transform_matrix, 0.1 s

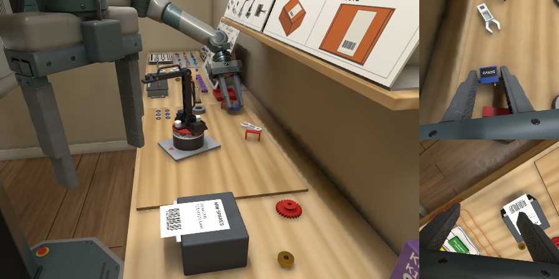R 423 -371 246, 0 0 -100, 59 80 0, 97. L 718 296 43, 18 -61 -77, -96 -28 0, 39. Camera 522 -689 433, 9 88 -47, 99 -10 0
right matrix: -0.805 0.594 0.002 0.423 0.594 0.805 0.001 -0.371 -0.001 0.002 -1.000 0.246; gripper: 0.097
left matrix: 0.221 -0.959 0.179 0.718 -0.738 -0.284 -0.612 0.296 0.638 0.003 -0.770 0.043; gripper: 0.039

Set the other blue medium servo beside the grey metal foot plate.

right matrix: -0.805 0.593 0.002 0.423 0.593 0.805 0.001 -0.371 -0.001 0.002 -1.000 0.246
left matrix: 0.220 -0.959 0.179 0.708 -0.737 -0.283 -0.613 0.282 0.639 0.003 -0.769 0.046; gripper: 0.027
